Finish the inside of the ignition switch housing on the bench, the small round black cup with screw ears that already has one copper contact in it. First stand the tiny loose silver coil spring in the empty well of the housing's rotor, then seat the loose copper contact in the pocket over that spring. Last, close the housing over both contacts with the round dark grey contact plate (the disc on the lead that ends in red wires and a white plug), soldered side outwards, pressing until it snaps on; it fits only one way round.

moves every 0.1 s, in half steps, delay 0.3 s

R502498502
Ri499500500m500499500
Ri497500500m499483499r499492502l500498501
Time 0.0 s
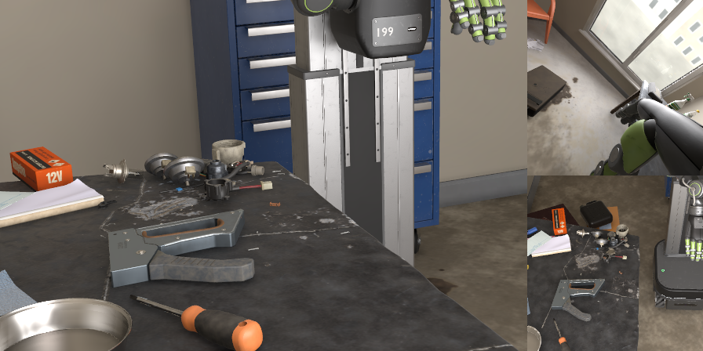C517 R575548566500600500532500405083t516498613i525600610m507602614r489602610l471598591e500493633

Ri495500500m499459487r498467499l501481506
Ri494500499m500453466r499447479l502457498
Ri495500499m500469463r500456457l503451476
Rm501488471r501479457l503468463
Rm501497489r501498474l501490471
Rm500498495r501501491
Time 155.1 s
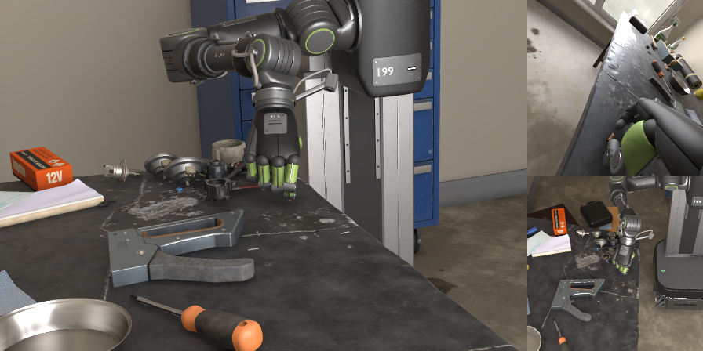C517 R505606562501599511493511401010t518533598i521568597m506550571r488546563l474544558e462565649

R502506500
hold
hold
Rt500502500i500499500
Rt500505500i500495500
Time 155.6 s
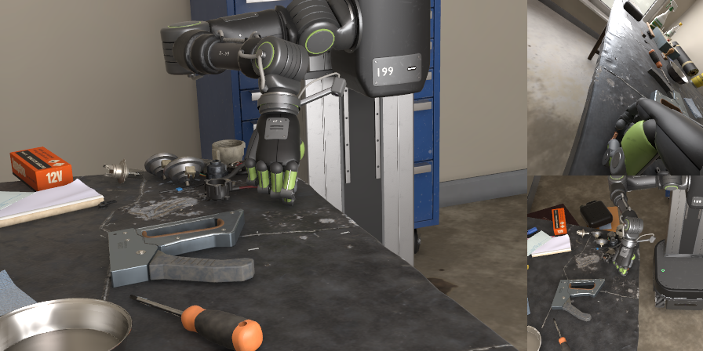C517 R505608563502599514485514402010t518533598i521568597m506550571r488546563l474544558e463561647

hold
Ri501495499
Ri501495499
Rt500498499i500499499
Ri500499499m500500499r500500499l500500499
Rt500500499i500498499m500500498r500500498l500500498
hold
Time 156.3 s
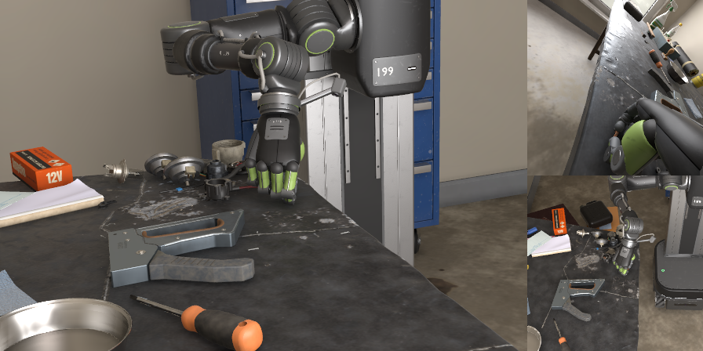C517 R505608563502599514485514402004t518536598i521563597m506550571r488546563l474544558e463561647

Rm500500498r500500498
Rt500502499l500500499
hold
hold
Rt501501500
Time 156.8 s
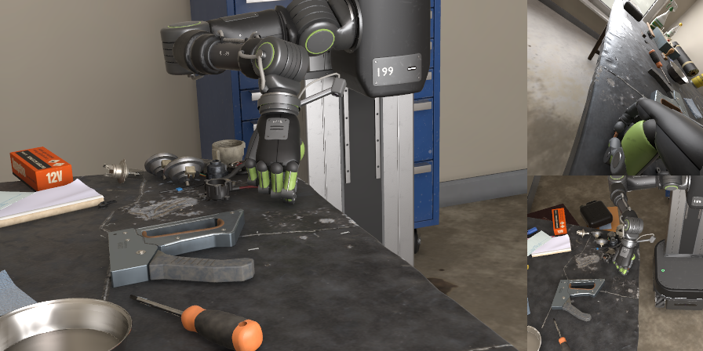C517 R505608563502599514485514402004t518535597i522562597m507550569r488546561l474544556e463561647

hold
hold
hold
hold
hold
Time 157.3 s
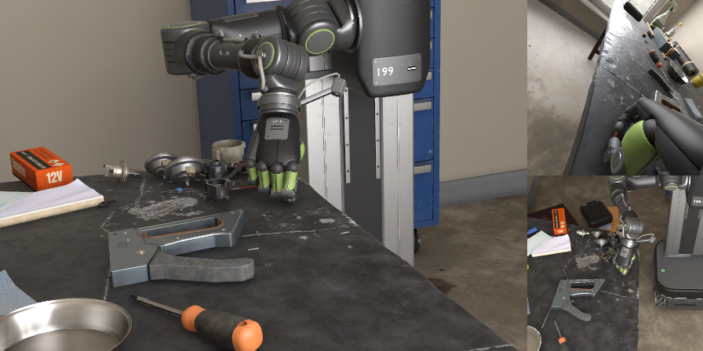C517 R505608563502599514485514402004t518535597i521562597m507550568r488546561l474544556e463561647

hold
R502496502i500498499
R502494502500498500500
R502490500500484500500
R502488500500470500500t500502499
R502490500500462500500
R502494500500460500500
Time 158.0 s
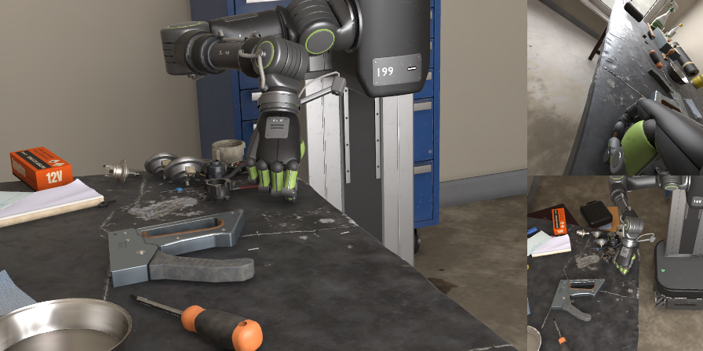C517 R505607563502599514486514402004t519535597i522561596m507550568r488546561l474544556e463561647

R502498500500460500500
R502498500500460500500
R502498500500460500500
R502498500500460500500
R502498500500460500500
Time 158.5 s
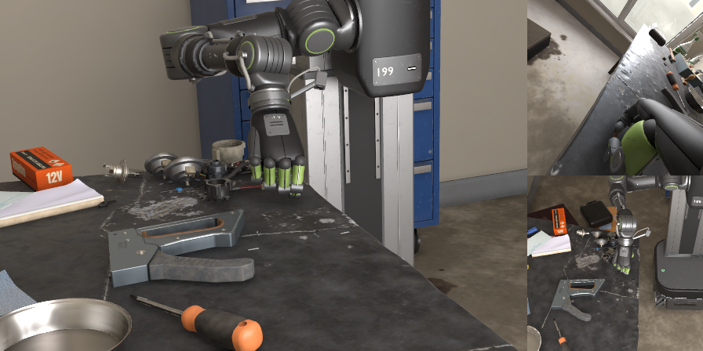C517 R505606562497599514519514403004t518535597i522561596m507550568r488546561l474544556e462564648

R502500502500460500500
R502498500500460500500
R502500500500460500500
R502498500500458500500
R502500502500458500500
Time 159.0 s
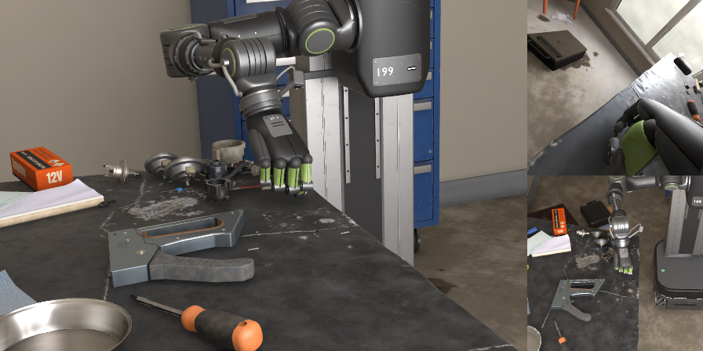C517 R505606562493599512551514415004t518535597i522561596m507550568r488546561l474544556e462563648

R502500502500460500500
R502504502500460500500
R502504502500460500500
R504502501500462500500
R502502502500476500500
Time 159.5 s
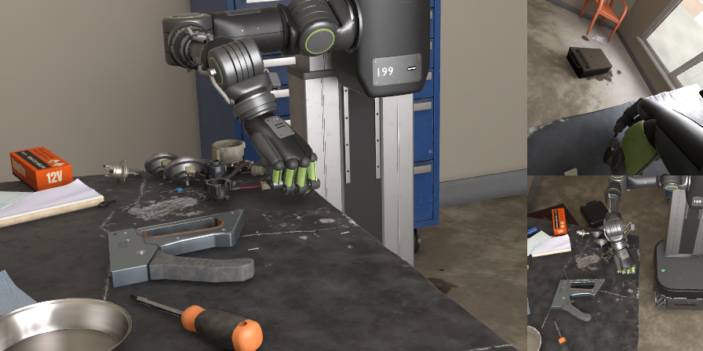C517 R505606562489599509577514438004t518535597i522561596m507550568r488546561l474544556e464557644

R502500502500490500500
R500500502
hold
hold
Rt500501500i500499500
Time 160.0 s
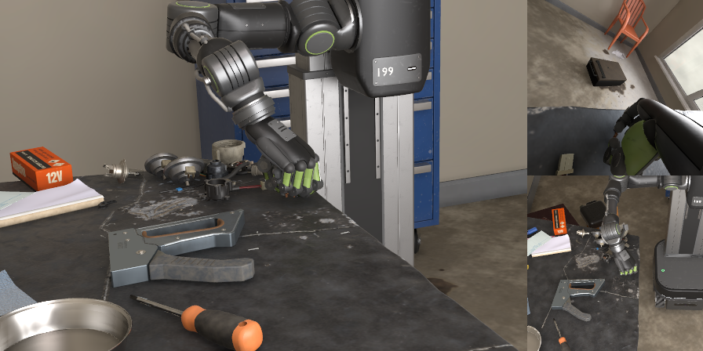C517 R506607562487599506589514456004t518535597i522561596m507550568r488546561l474544556e466552641

Rt501500500i500499500
Rt500500499i500500499
Rt500500499i500500499
Rt499500500i500501500
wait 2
Rt500502500i499502501m500500501r500500501l500500501
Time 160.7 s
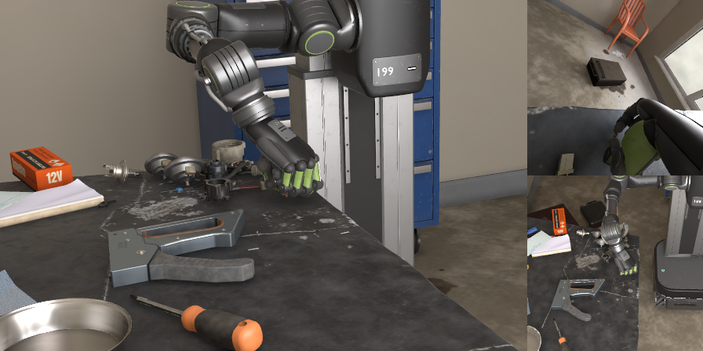C517 R506607562487599506589514456004t519535597i522561596m507550568r488546561l474544556e466552641

Rt501503500i500502501m500500502r500500502l500500502
hold
Rt500502500m500500502r500500502
Rt500497500i499503500
Rt500495500i499505500
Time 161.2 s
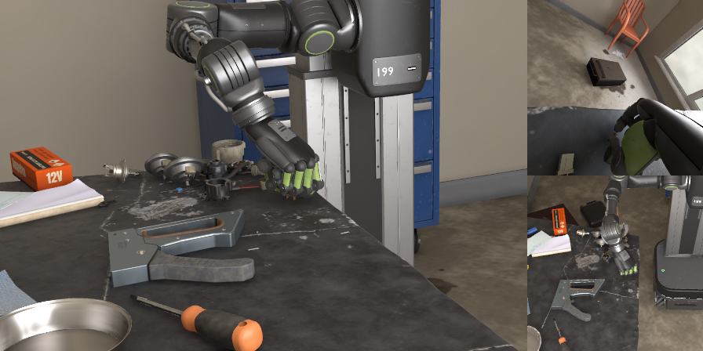C517 R506607562487599506589514456004t518536597i521563597m507550569r488546562l474544556e466552641

R502496500
hold
hold
hold
R498500502497512496500
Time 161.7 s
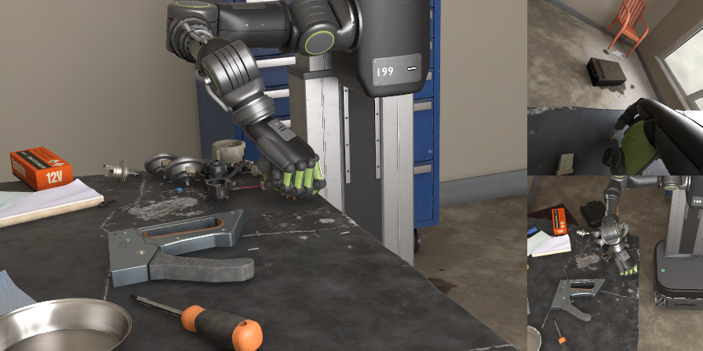C517 R506607562487599506589514456009t519533597i521568597m507550571r488546563l474544557e466552641

R499500504495524495500
R499500504495532493500
R500498502495532493500
R500498502495532493500
R500498502493530493500
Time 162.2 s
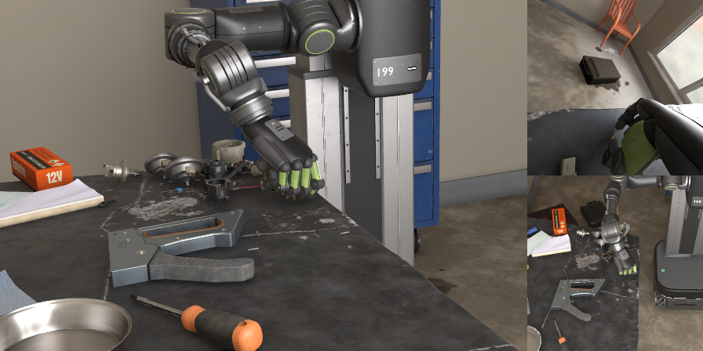C517 R505607562490599506585512449010t519533597i521568597m507550571r488546563l474544557e464555643

R500502502495520495500
R500506502
R500506500
R500504500
hold
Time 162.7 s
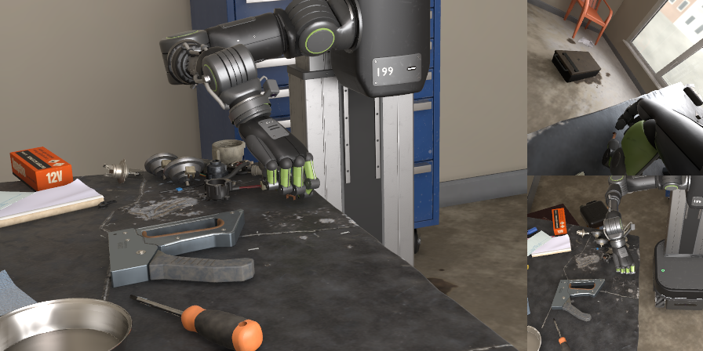C517 R505607562497600503570504429010t519533597i521568597m507550571r488546563l474544557e462566650

R502500502
R502500502
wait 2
Rt500505500i501496500
hold
Ri501495499
Ri500495499
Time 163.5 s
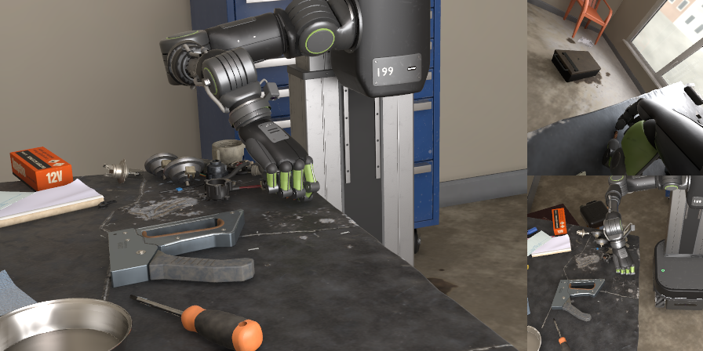C517 R505608562497600503570504429010t519533597i521568597m507550571r488546563l474544557e462566650

Rt500497500i500499500
Rt500498499m500500499r500500499
Rt500500499i500499499m500500498r500500498l500500499
Ri500498499
Rm500500498r500500498l500500498
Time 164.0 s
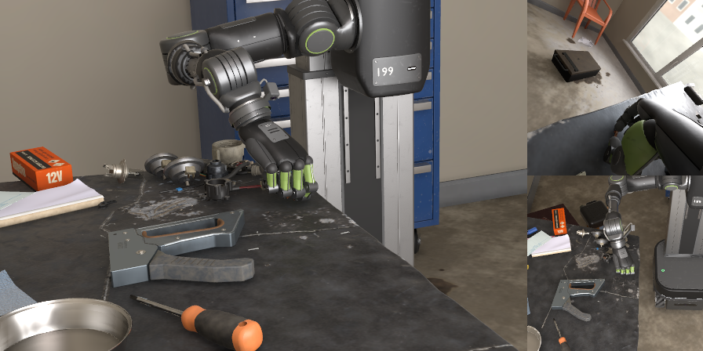C517 R505608562497600503570504429004t519536598i521564597m507550571r488546563l474544557e462566650

hold
hold
hold
hold
hold
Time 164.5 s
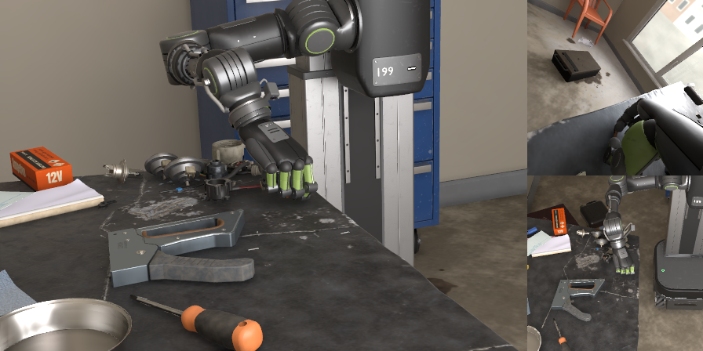C517 R505608562497600503570504429005t518535597i521563596m507550568r488546561l474544556e462566650

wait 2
R502496502
R502494502500498502500
R502492500500488500500t500502500
R502494500500476500500
R502496500500468500500i500499500
R502498502500466500500
R502498502500466500500
R502498502500468500500i500498499
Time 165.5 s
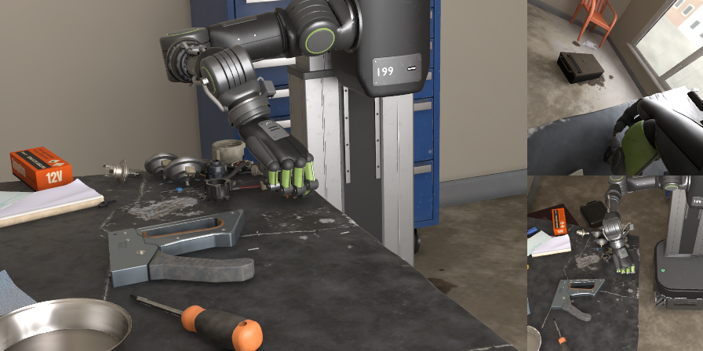C517 R505607562497600503575504434004t518536597i522562596m507550568r488546561l474544555e462564648

R502498500500480500500t500502499
R502500500500492500500
R500500500
hold
hold
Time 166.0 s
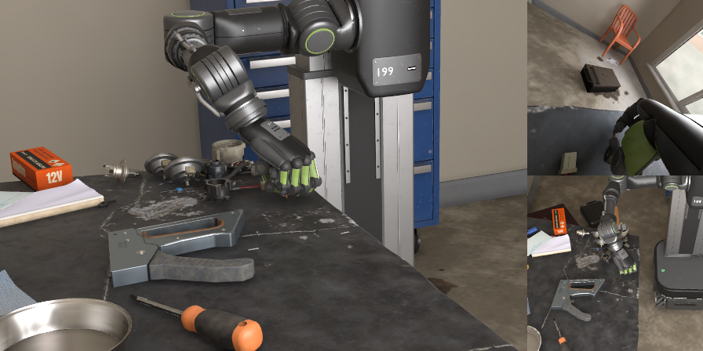C517 R506607562496600502590504456003t518536597i522562596m507550568r488546561l474544555e464556643

hold
R502500502503500508500
R502502502506500515500
R502502502506500513500
hold
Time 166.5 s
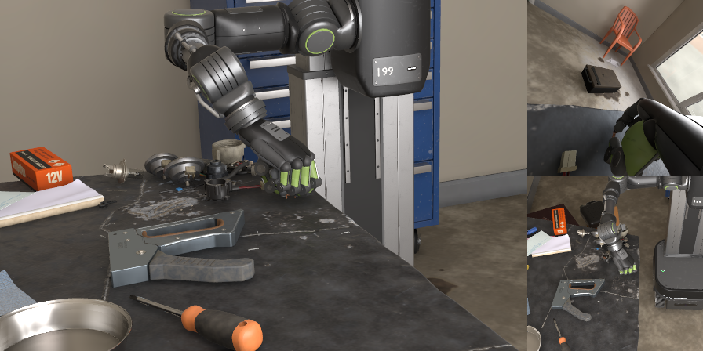C517 R505607562496600502590504457003t518536597i522562596m507550568r488546561l474544555e464555643

hold
Ri500499500
Rt500501500
Rt500499500i500501500
Rt500498500
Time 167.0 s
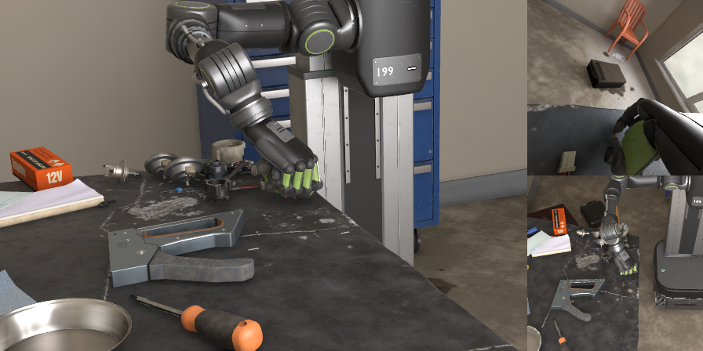C517 R505608562489599505590512457003t518536597i522562596m507550568r488546561l474544555e466552641

Rt500497500i500502500
Rt500497500i499503500
Rt500497500i499505501m500500501r500500501l500500501
Rm500500502r500500502l500500502
hold
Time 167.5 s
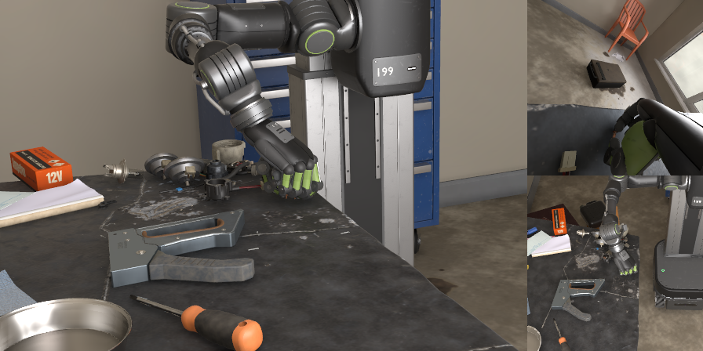C517 R505608562489599505590512457005t518535597i522563597m507550568r488546561l474544555e466552641

Rm500500502r500500502
Ri500501500l500500501
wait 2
R503496504503496506500
R505494507503494510500
R505496507503494508500
R503500504
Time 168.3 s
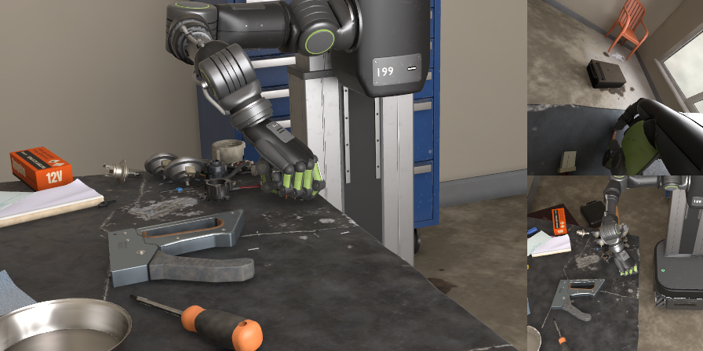C517 R505608562489599505590512457011t518532597i521568597m507550570r488546563l474544558e466552641

hold
hold
hold
R502498502
hold
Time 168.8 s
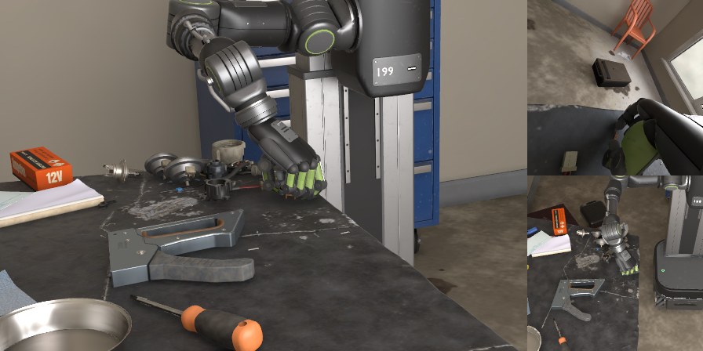C517 R506608563485599507590517461011t518532597i521569597m507550571r488546563l474544558e467550640

hold
R502498502
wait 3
Rt501504500i501495499
hold
Rt500504500
Ri500496499
Rt500502500i500496499
Rt500499500i500498500
Ri500499500m500500499r500500499l500500499
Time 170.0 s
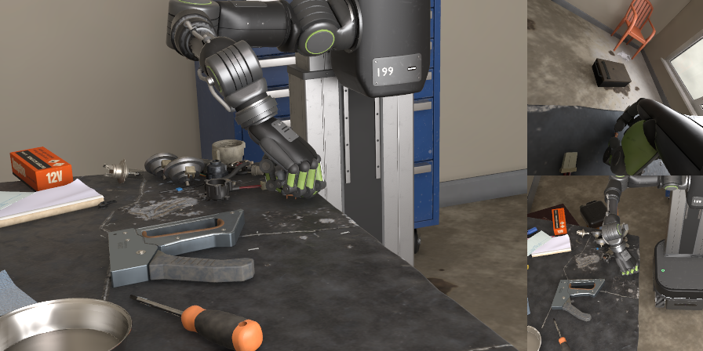C517 R506608563485599507590517461004t518536597i522564596m507550571r488546563l474544558e466550640

Rt501499499m500500498r500500498
Rt500501499i500498499l500500498
Rm500500498
Rr500500499
hold
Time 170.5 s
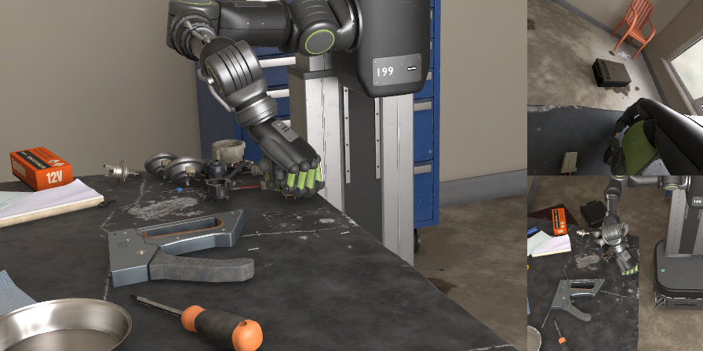C517 R506608563485599507590517461004t519535597i522562596m507550569r488546562l474544557e466550640

hold
hold
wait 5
R502496502
R502494502
R500494502
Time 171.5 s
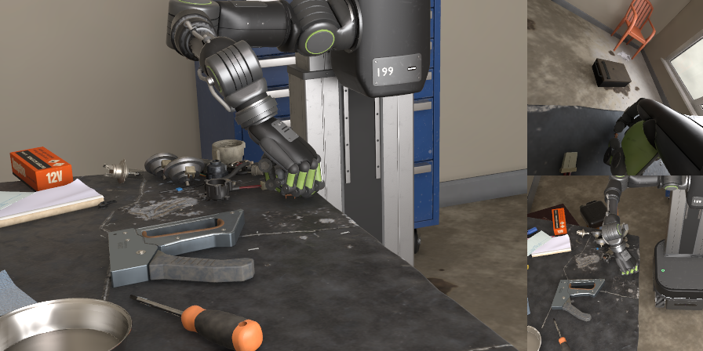C517 R506608563485599507590517461004t518535597i522561596m507550568r488546561l474544556e466550640

R500496502
hold
hold
Rt501502499i500499500
hold
hold
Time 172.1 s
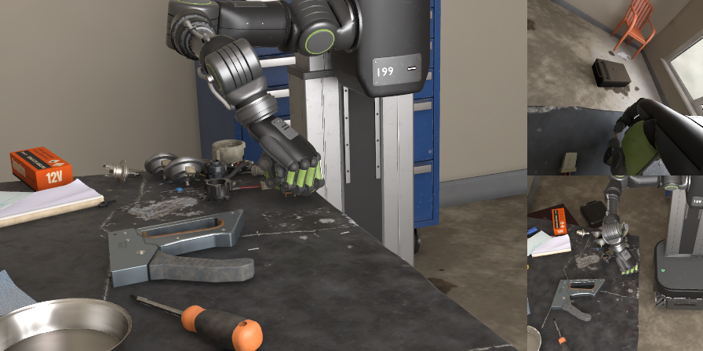C517 R506607563485599507590517461004t518535597i522561596m507550568r488546561l474544556e466550640

hold
Rm500500501
Rt500501500r500500501
hold
Rl501500501
hold
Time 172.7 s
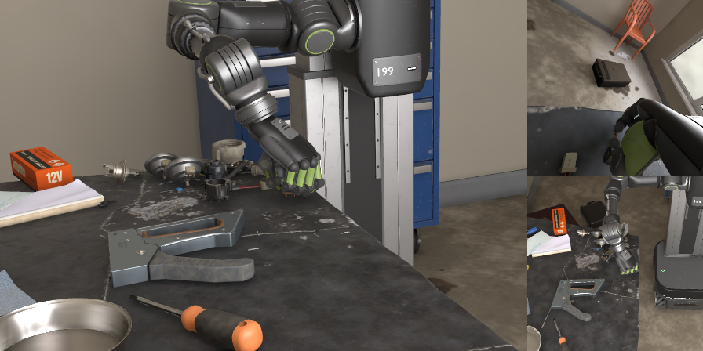C517 R506607563485599507590517461004t519535597i522562597m507550568r488546561l474544556e466550640

hold
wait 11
Ri500500499
Rt500500499i500499500
Rt500499500i500501500
Rt500498500i500502501
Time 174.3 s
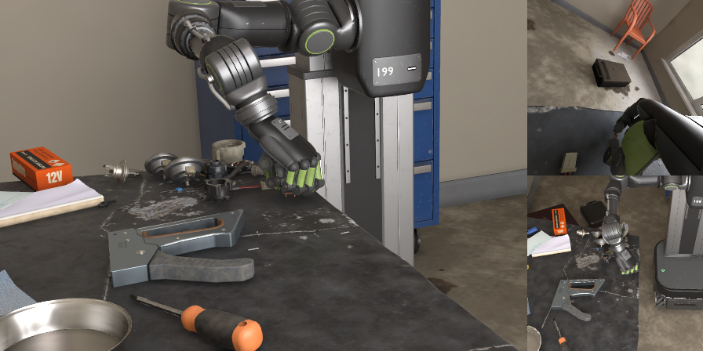C517 R506607563485599507590517461004t518535597i522561597m507550569r488546562l475544557e466550640

Rt500497500i499504500
Rt500496500i499507501m500500501r500500501l500500501
Rt500499500
Rm500500502r500500501
Ri500501500r500500501
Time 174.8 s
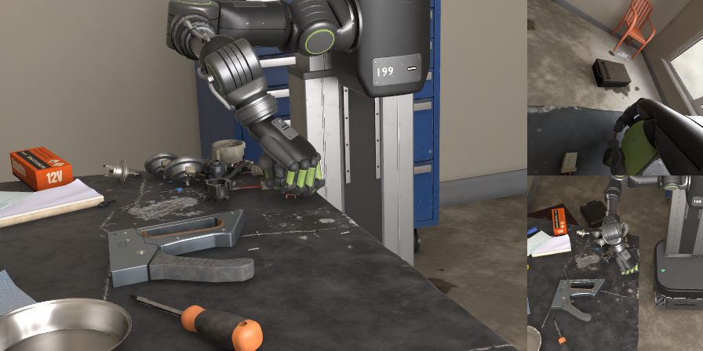C517 R506607563485599507590517461007t518533597i521563597m507550569r488546562l475544557e466550640

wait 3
R502500500
R500502498500502502500
R500502498
R500502500
hold
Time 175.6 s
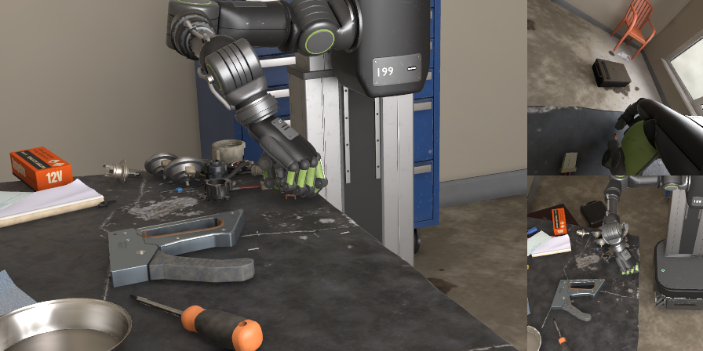C517 R506607563485599507590517461011t518532597i521569597m507550571r488546564l475544558e466550640

hold
hold
hold
R502498502
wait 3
Rt500505500i501495499
hold
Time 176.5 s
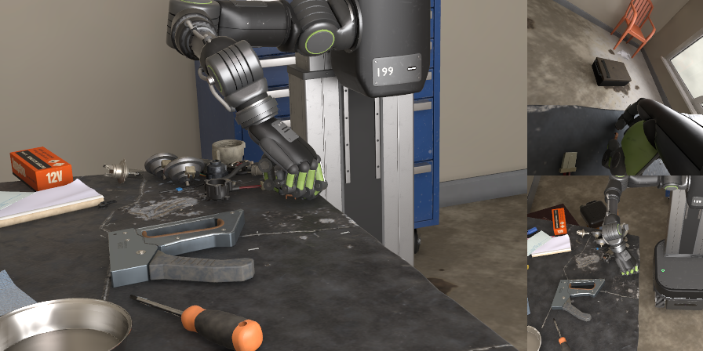C517 R506608563484598507590517460011t518532597i521569597m507550571r488546564l475544558e467550640

hold
Ri500496499
Ri500496500
Rt500497499i500500501
Rt500499499i500500499m500500499r500500499
Rt500500499i500498499m500500498r500500498l500500499
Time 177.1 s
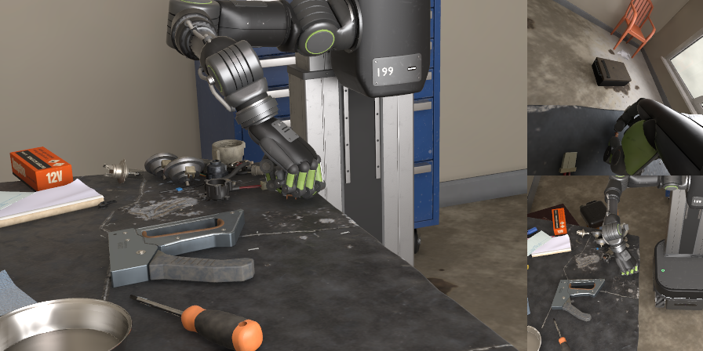C517 R506608563484598507590517460004t518536598i521563596m507550571r488546564l475544558e467550640

Rt500502500l500500498
Rt500501500m500500501r500500501l500500501
Ri500499500m500500501r500500501l500500501
Rm499500500r500501500l499500500
Rt500502499m500500498r500500498l500500499
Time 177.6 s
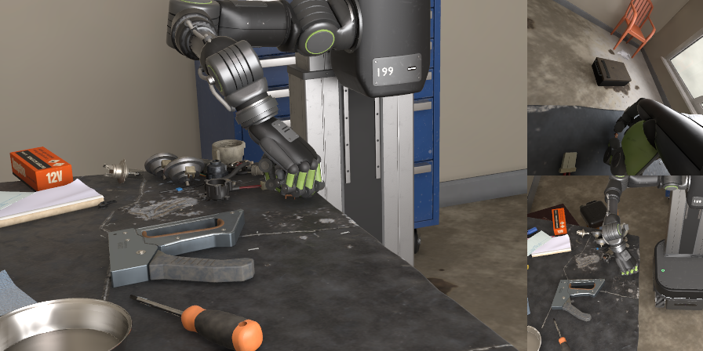C517 R506607563484598507590517460004t518535597i522562596m507550569r488546562l475544556e467550640

Rl500500498
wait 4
R502498500
R502496500
hold
R500494502
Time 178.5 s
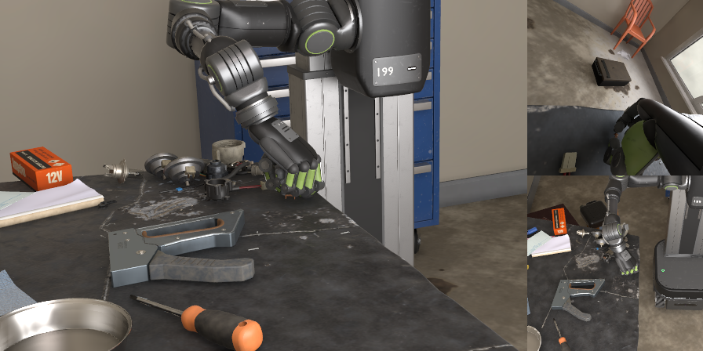C517 R506607563484598507590517460004t518535597i522562597m507550568r488546561l474544556e467550640

hold
hold
R502498502
hold
hold
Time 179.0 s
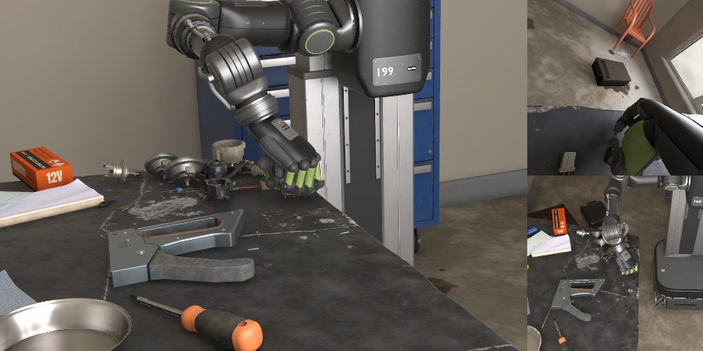C517 R506607563484598507590517460004t518535597i522562597m507550568r488546561l474544556e467550640

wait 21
Rt500501500
Rt501500500i500499500
Rt500501500i500499500
Rt500501500i500501500
Rt500501500i500503500m500500501r500500501l500500501
Rt500502500i500502500m500500502r500500502l500500502
hold
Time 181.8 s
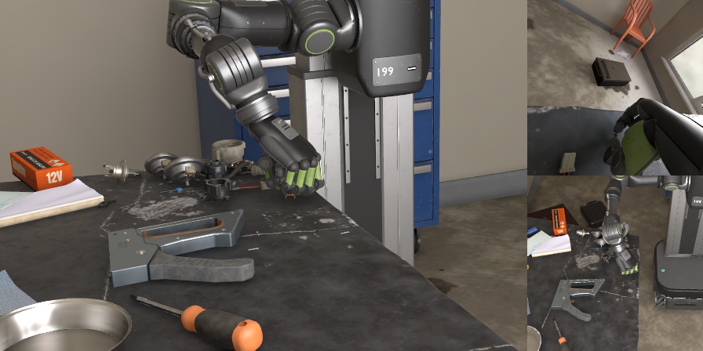C517 R506607563484598507590517460004t518535597i522561597m507550568r488546561l474544556e467550640

Rt500498500i499503500
R500502502500502500500t500495500i499505501r500500501
R500504502500504500500
hold
hold
R502500500
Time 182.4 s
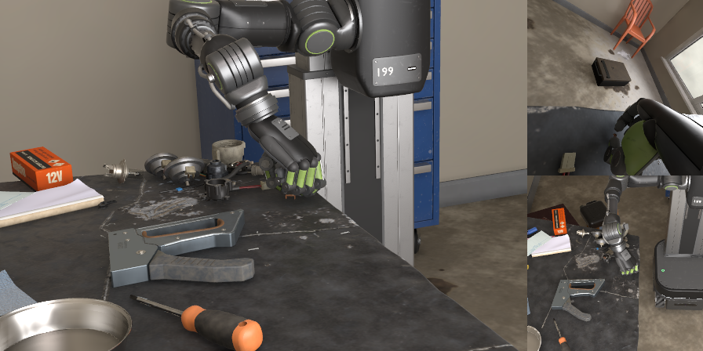C517 R506607563484598507590517460005t518536597i521565597m507550570r488546563l474544557e467550640

Rm500500501
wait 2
Rt500505500i501495499
hold
Ri501495499
Ri500495499
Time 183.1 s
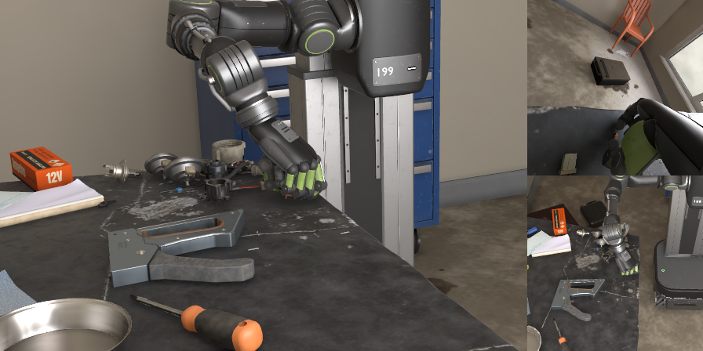C517 R506608563484598507589517458010t518532597i521568597m507550571r488546563l474544557e467550640

Rt500498500i500499500
Rt500498499m500500499r500500499
Rt501499499m500500498r500500498l500500499
Rt500501499i500498499
Rm500500498r500500498l500500498
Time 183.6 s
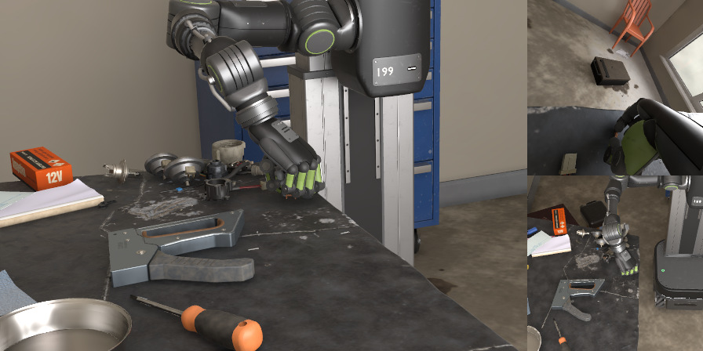C517 R506608563484598507589517458004t518536598i521562597m507550571r488546563l474544557e467550640

Rt500504501i501496499m500500501r500500502l500500501
Rt500501500i500499500r500500501
Rm499500500l500500501
R500500502r500500499l500500499
Rt501503498i501498499m500500498r500500498
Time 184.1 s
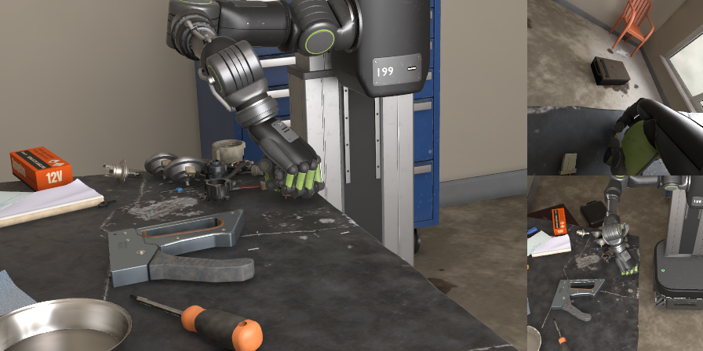C517 R506608563484598507589517458004t518535597i522561596m507550569r488546562l474544556e467550640

hold
hold
R502496502
hold
R500494502497496496500
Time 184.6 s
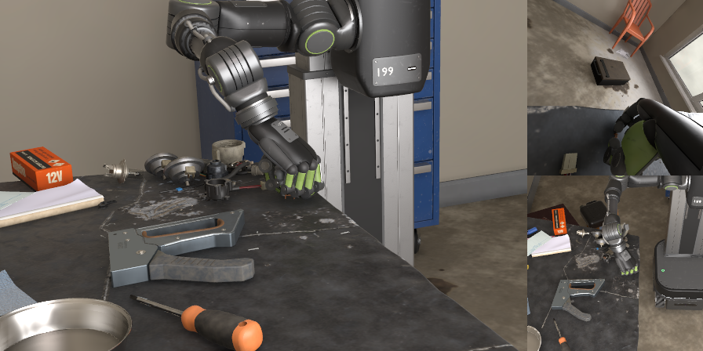C517 R506608563484598507589517458004t518535597i522561597m506550568r488546561l474544556e466550640

R500494500495492491500
R500494500494494489500
R500496502496498488500
hold
hold
